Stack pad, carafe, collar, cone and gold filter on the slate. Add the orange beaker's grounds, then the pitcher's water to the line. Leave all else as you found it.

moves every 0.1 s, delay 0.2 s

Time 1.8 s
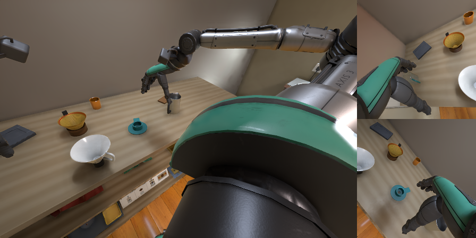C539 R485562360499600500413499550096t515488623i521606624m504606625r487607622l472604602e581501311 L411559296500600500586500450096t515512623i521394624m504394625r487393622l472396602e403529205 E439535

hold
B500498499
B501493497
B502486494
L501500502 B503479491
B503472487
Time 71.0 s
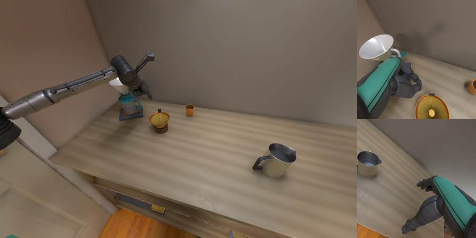C540 R625564271500600501528499596096t515488623i521606624m504606625r487607622l472604602e599504166 L464578388537591518551495414000t515460624i517448626m506456568r490459561l479460555e399544297 E515533

L468456519500491500500
L467459519500490500500
L466457519500490500500
L466459520500490501500
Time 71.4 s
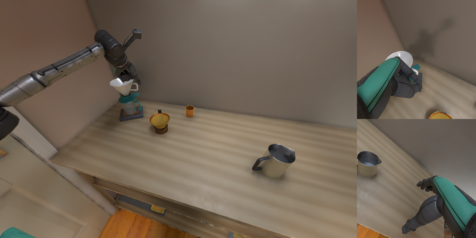C540 R625565271500600501528499596096t515488623i521606624m504606625r487607622l472604602e600504166 L451562396535591521561495421000t515460624i517448626m506456568r490459561l479460555e400539299 E515533

L465461520500489501500
L463467521501489501500
L460474522501488500500t500496499e517483510
L460484522501488500500e517485509
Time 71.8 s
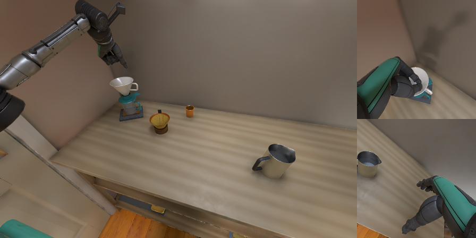C540 R625565271500600501528499596096t515488623i521606624m504606625r487607622l472604602e600504166 L437545404531591526572495431000t515460624i517448626m506456568r490459561l479460555e405534302 E515533

L464494520501489501500i500503499e517489509
L471504517501491501500t500496498
L478510513501493501500
L486514508
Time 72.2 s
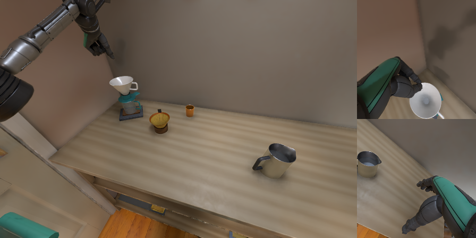C540 R625564271500600501528499596096t515488623i521606624m504606625r487607622l472604602e599504166 L422540413527591530582495442000t515460624i517448626m506456568r490459561l479460555e412527305 E515533

L493514504500498500500t500497499i501503499
L498512502
L500509501
L500505500
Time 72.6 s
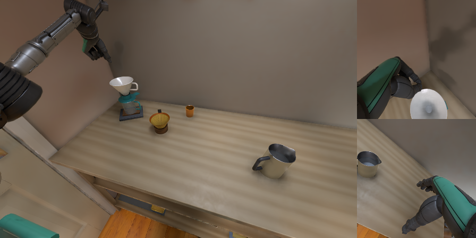C540 R625564271500600501528499596096t515488623i521606624m504606625r487607622l472604602e600504166 L417545416525591532584495447000t515460624i517448626m506456568r490459561l479460555e415528307 E515533

hold
hold
hold
L504501498500502500500t500498499i500501499
L508502495500504500500t500506500i499493501m500501502r500500502l500500502
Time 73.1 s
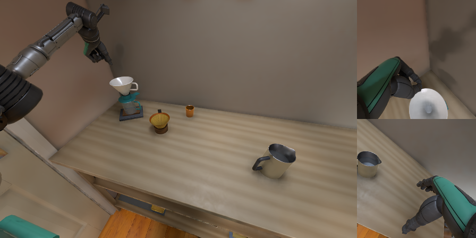C540 R625564271500600501528499596096t515488623i521606624m504606625r487607622l472604602e600504166 L417547416525591532584495447000t515460624i518448626m506456568r490459561l479460555e414530307 E515533

L515505492500507500500t500514500i498484501m500501505
L521506488500510500500t500516500i498483500m500500505r500500502
L528509484500514500500t500511500r500500502l500500502
L534510481500517500500t500504500r500500502
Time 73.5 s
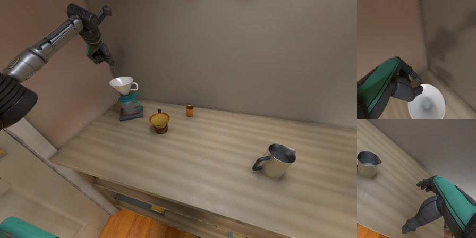C540 R625564271500600501528499596096t515488623i521606624m504606625r487607622l472604602e600504166 L421549414527591530581496441007t515469624i516438626m506457572r490459562l478460557e411531305 E515533

L538512479500519500500r500500502l500500502e482506489
L540512479500520499500r500500502
L540514478499520499500
L540516479499520500500r500501501l501501501
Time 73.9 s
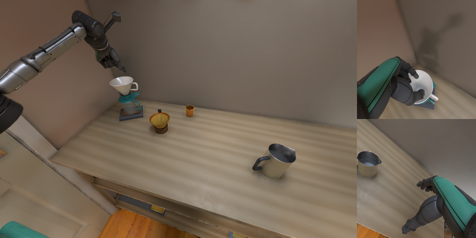C540 R625564271500600501528499596096t515488623i521606624m504606625r487607622l472604602e600504166 L435553406533591524565497424018t515476624i515430626m506456574r490459565l478460559e404535301 E515533

L538521479500520500500
L537527480500519499500
L534534481499517499500
L531539484499515499500
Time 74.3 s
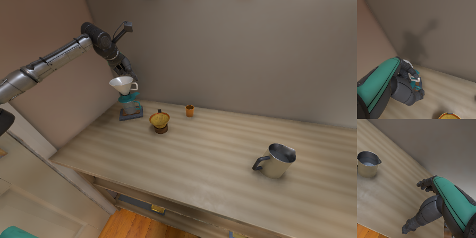C540 R625564271500600501528499596096t515488623i521606624m504606625r487607622l472604602e599504166 L451560396538591514541497409018t515476624i515430626m506456574r490460566l479461560e399538298 E515533

L527543486500514500500e497510497
L524544487500512500500t500499501
L519540489500510500500
L515533492500507499500
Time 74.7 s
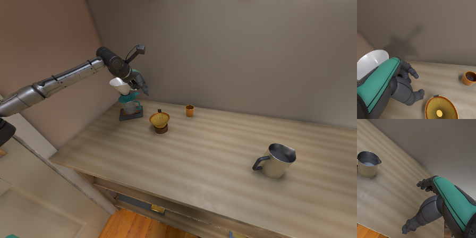C540 R625564271500600501528499596096t515488623i521606624m504606625r487607622l472604602e599504166 L463576390540592505522496402018t515476624i515430626m506456574r490460566l479461560e397543296 E515533

L509523495500505499500
L506515496
L503507498500501500500
hold
